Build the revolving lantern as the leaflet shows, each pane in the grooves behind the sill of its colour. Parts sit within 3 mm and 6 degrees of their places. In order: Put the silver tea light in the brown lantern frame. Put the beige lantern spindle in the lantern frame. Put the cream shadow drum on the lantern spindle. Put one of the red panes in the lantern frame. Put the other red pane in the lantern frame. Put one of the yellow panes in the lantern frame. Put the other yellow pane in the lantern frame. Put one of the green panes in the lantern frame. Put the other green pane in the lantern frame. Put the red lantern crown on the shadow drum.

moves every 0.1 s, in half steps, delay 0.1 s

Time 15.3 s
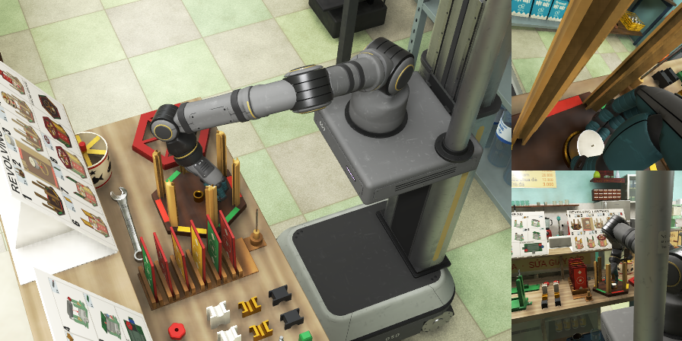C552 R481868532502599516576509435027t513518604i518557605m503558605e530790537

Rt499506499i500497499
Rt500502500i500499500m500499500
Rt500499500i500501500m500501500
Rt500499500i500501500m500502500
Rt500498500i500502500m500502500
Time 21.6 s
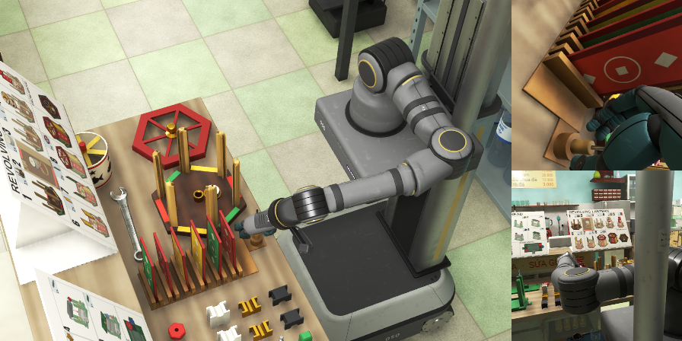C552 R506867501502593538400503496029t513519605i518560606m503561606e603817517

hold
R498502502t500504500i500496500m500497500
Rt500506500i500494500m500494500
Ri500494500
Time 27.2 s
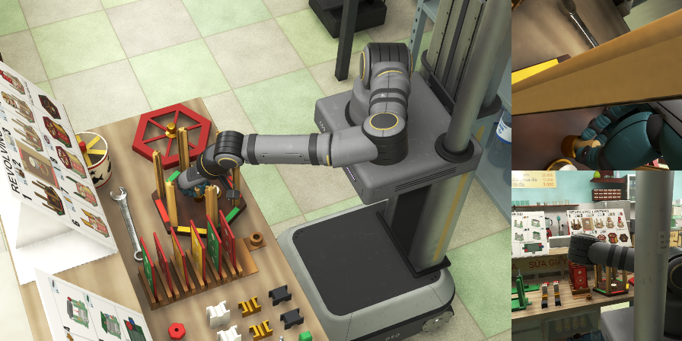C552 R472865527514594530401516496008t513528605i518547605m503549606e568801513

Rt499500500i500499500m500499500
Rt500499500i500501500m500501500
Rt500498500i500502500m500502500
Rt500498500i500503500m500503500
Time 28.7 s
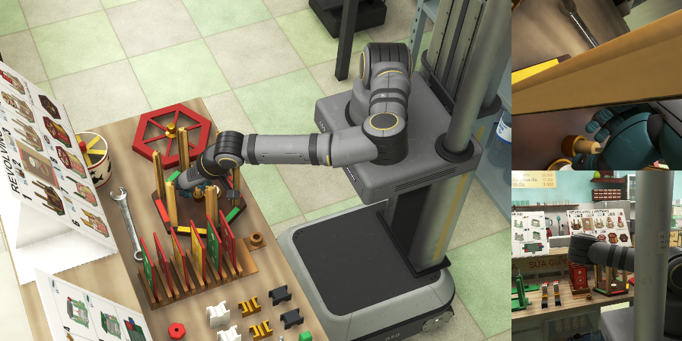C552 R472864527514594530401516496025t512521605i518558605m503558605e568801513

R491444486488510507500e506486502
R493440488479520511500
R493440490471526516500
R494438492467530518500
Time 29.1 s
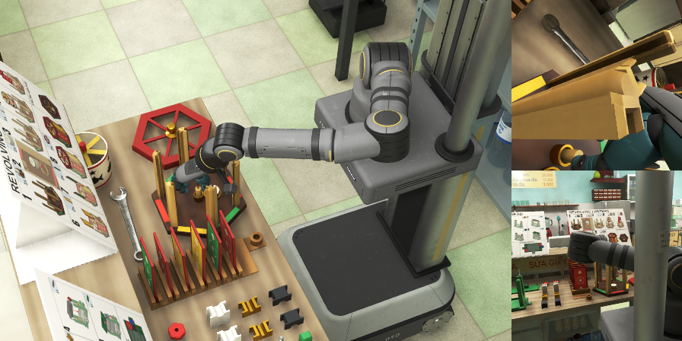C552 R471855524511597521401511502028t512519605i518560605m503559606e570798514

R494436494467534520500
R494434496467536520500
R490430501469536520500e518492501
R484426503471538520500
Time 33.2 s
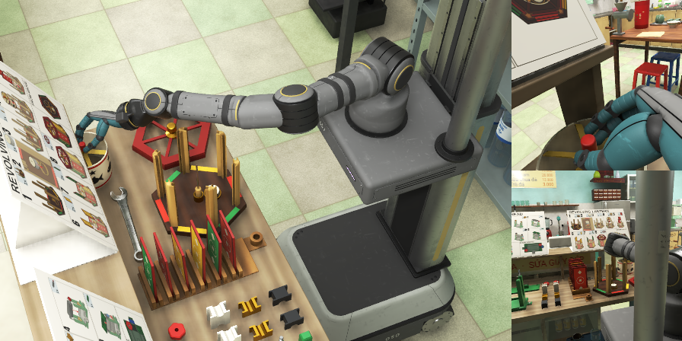C552 R407852551444563447431500573014t512526605i518553605m504552606e525806537

Rt500505500i500494500m500496500
Rt500500499i500494500m500500499
Rt500503499i500498500m500497499
Rt501508497i499497498m500496498
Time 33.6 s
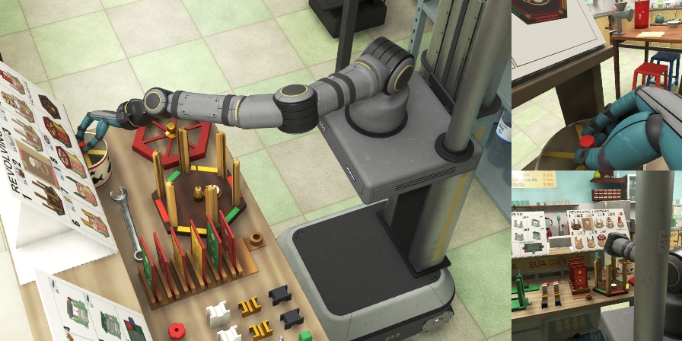C552 R407852551444563447431500573012t512526605i518549606m504551606e525806537

Rt501509498
Rt501508498m500497499
Rt500506499
hold
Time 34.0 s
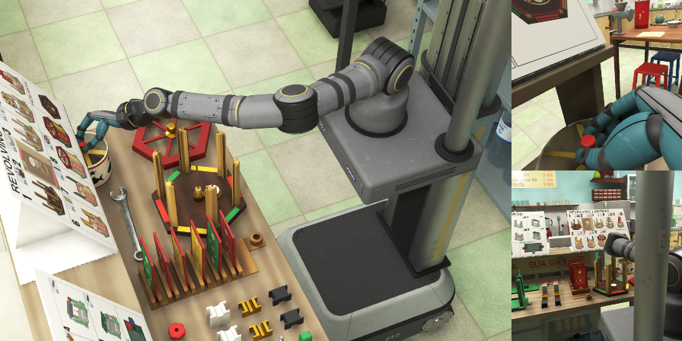C552 R407852551444563447431500573010t513527605i517550605m504550606e525806537

hold
R510482503e509494489
R524464505
R555444513
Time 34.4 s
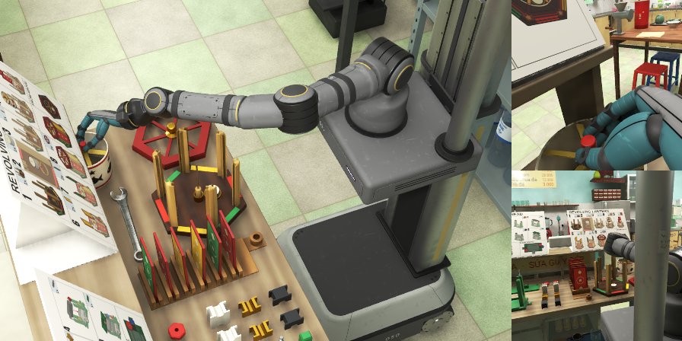C552 R408850551444563446431500573010t512527605i517549605m504550606e527805536

R581434523500498500500
R598422527500490500500
R602410526502482500500t500507498e558438467
R593396521502474500500m500496499e553434481
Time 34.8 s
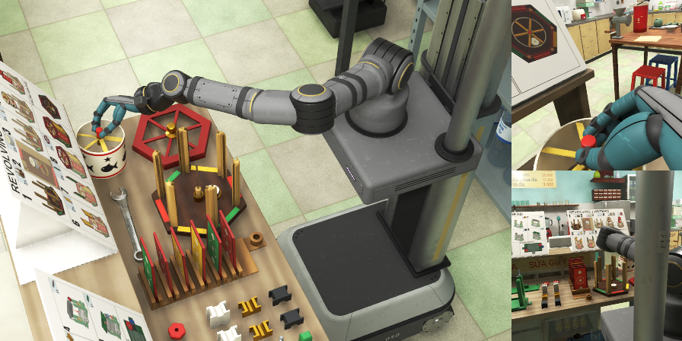C552 R421839554446563445429500570010t512527605i517549605m504550606e535796529

R587386513502468500500t500508498e546430493
R578380502500466498500e544424504
R576376492502466498500m500496498e545424510
R575380478502466498500e551430509
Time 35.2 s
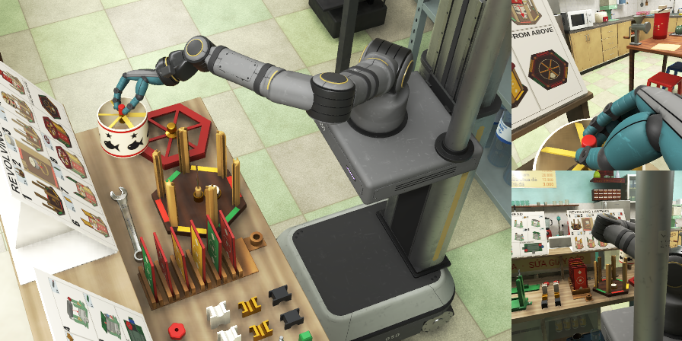C552 R434821555456564437418499557010t513528605i517550605m503550606e543785528

R578386466502466498500e556438505
R587404449502464498500e566448498
R595422437502464498500e576456494
R602450426502464498500e583470485
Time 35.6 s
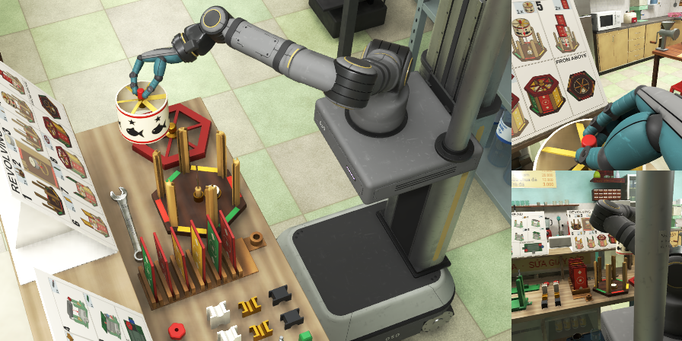C552 R448805548468565431409499541010t513528605i517550605m503550606e553776528

R606476420502466498500e587482481
R604508418502466498500e585494479
R598538422502466498500e577502480
R579568436500468498500e551508485
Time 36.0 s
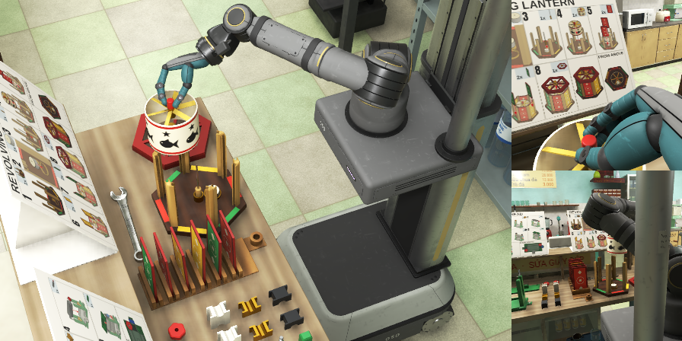C552 R465804535481566427403499524010t513528605i517550605m503550606e567774525

R558590455500472498500e525510489
R533602474e499514490
R515602489
R506590498
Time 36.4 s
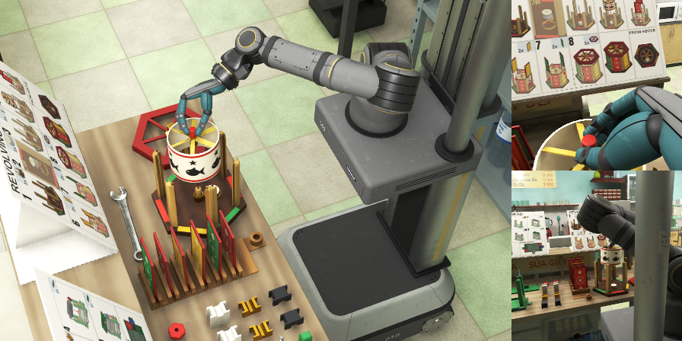C552 R472817529490566425401500513010t513528605i517550605m503550606e570776524

R502574500
R500548502502498500500
hold
R498510502
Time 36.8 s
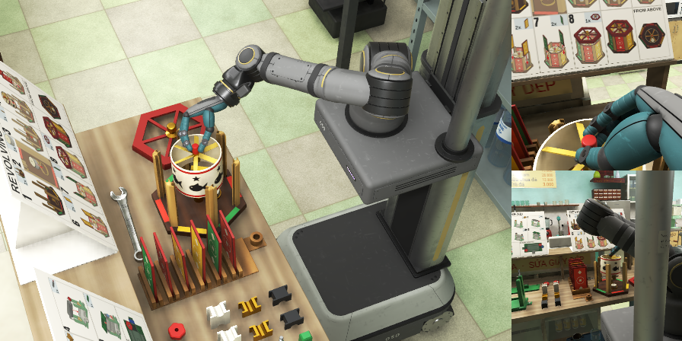C552 R473828529491566425401500512010t513528605i517550605m503550606e567778522

hold
hold
Rt499507498
hold
R500500500502500502500
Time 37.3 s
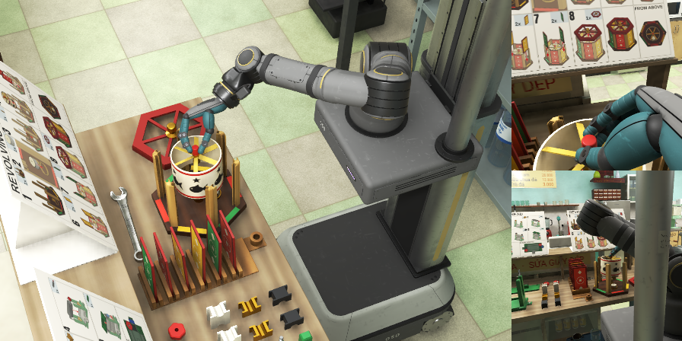C552 R473828529491566426401500511010t512528605i517550605m503550606e566778522

R500500498504500504500
R500502498506500504500
R500502498508500506500
R500508500
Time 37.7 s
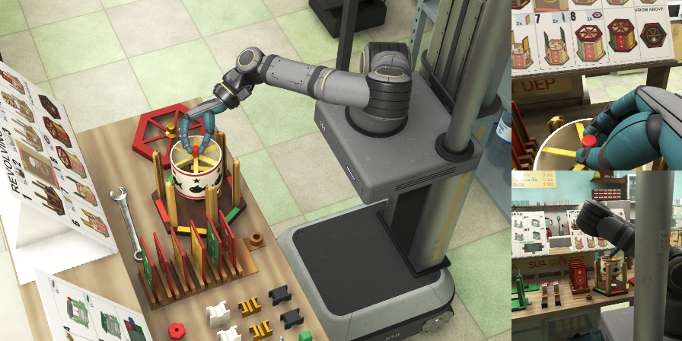C552 R473829529490568427401498511010t512528605i517550605m503550606e568779522

R500512500
R500516500
R500516502
R500516502
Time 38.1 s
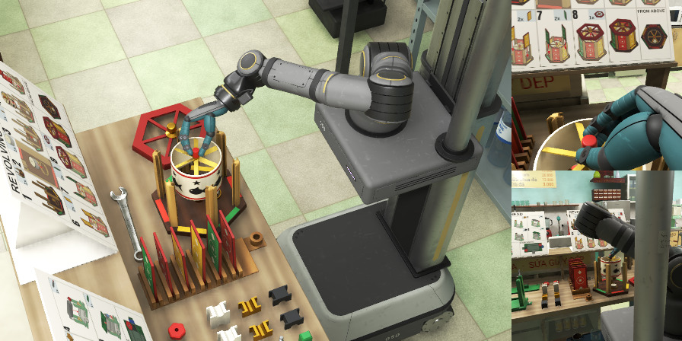C552 R473831528489569429401496511010t512528605i517550605m503550606e568780521

R500516502
R498518502
R498518502
R498522502
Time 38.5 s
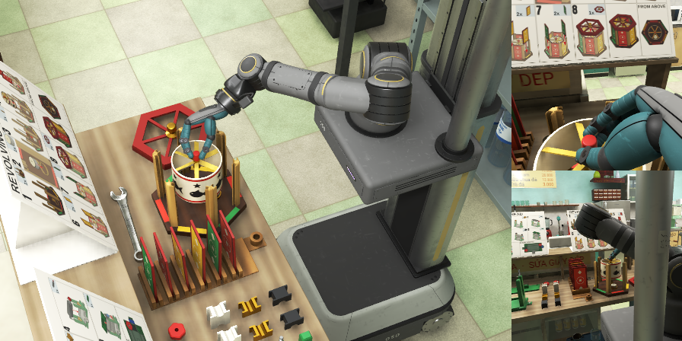C552 R473833529489569429401496511010t512528605i517550605m503550606e567781521

R498522500
R498522500
R500520500e494514494
R500514502
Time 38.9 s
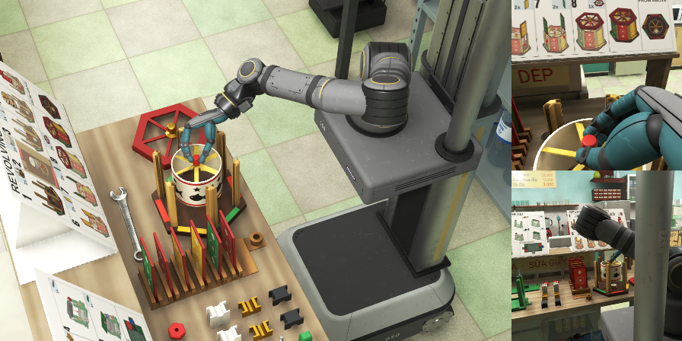C552 R473837528489569429401496511010t512528605i517550605m503550606e566782520

hold
hold
hold
hold
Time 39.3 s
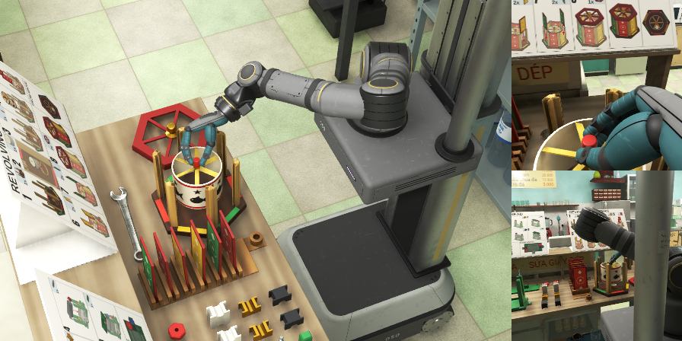C552 R473838529489569429401496511010t512528605i517550605m503550606e565783520

Rt499504499i500498500m500498499
Rt501500500i500499500m500499500
Rt500499500i500501500m500501500
Rt500498500i500502500m500502500
Rt500498500i500503500m500503500
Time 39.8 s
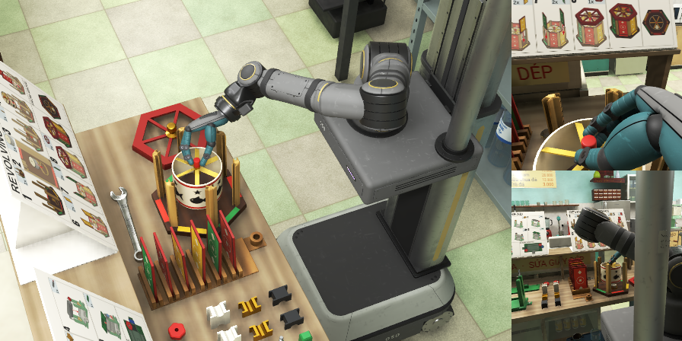C552 R473838529489569429401496511013t512526605i517551605m503552606e565783520

Rt500497500i500503500m500503500
Rt500495500i500506500m500506500
Rm500505499
hold
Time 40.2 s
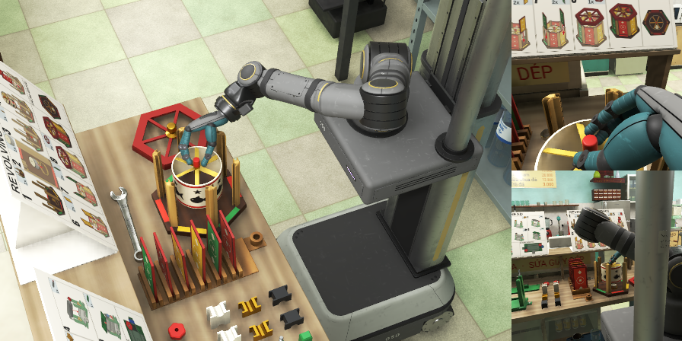C552 R473838529489569429401496511022t512522605i517556605m503557606e565783520

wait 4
Rm500499500
hold
hold
R501480510t501505500i500495500m500495500
R499460514t501509498i500495499m500498499
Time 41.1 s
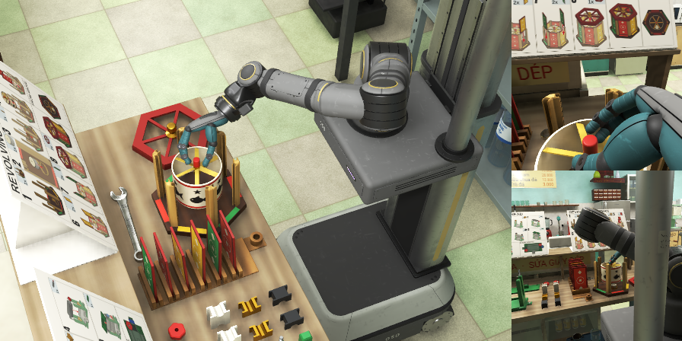C552 R473838529489569429401496511024t512521605i517558605m503557605e565783520

R485442489502490500500t500504500i500498500m500498500
R469436452504480502500t500506498i500496499m500498499
R453446412506472504500t501512496i500492498m501496499e484500505
R446462389506468504500t500501500i500499500m501500500e474512499
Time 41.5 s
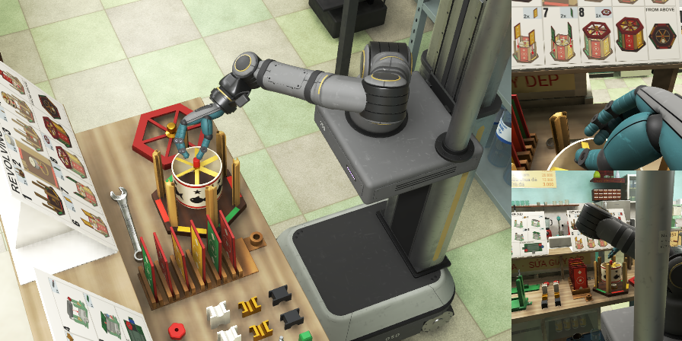C552 R470829524494570429400495503010t513530603i517551605m503553604e565780521

R443478375506466506500t501505499i500497499m500499500e466522496
R444492367506466506500t499492502i500504501m500501501e458528496
R446504363506466506500e452534499
R450514363506466504500e446538501
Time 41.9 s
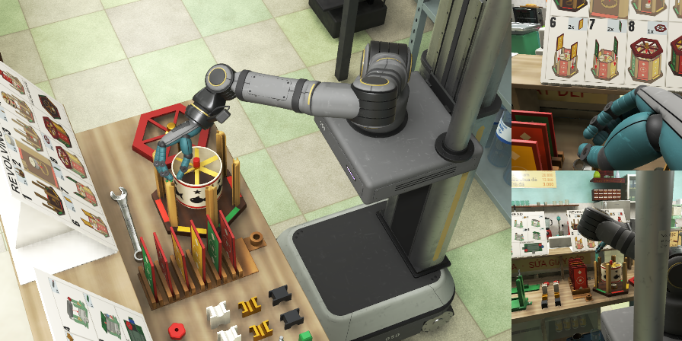C552 R462827503505573432402493484011t513528604i517551605m504553605e559784521

R461528368506466504500t500497501e446544501
R469540378504468504500e448548501
R485546403504476504500e464544498
R494544430502484504500e480538495
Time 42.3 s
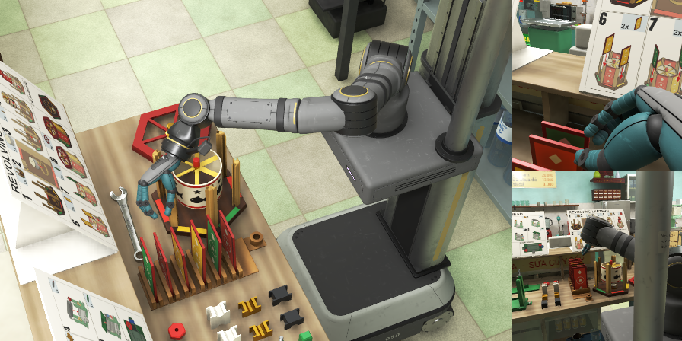C552 R457831486515576437405492468015t512525605i517553605m504553605e552789521

R500532460e492522496
Re498514496
R500506494498500500500
R500502500
